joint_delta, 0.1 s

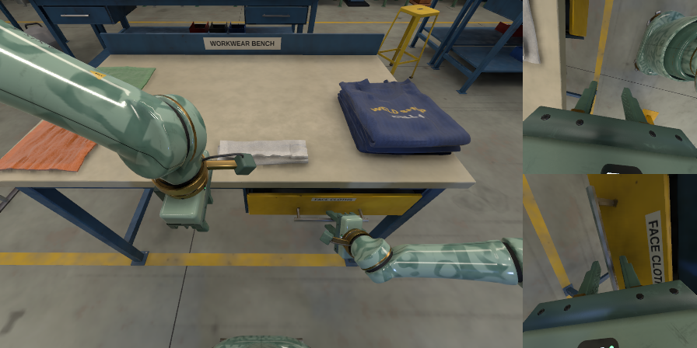R joints 62 52 -109 111 -6 -60 40, 478 -214 665, 75 18 -63, 65 -1 76, 35. L joints 137 25 -124 134 116 -68 27, 373 106 913, 10 1 -100, -100 1 -10, 45. Torso joints 238. Base. Head 0 52. Camera 185 0 1266, 62 0 -78, 0 -100 0

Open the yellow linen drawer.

R500494501490500505500500 B500500500
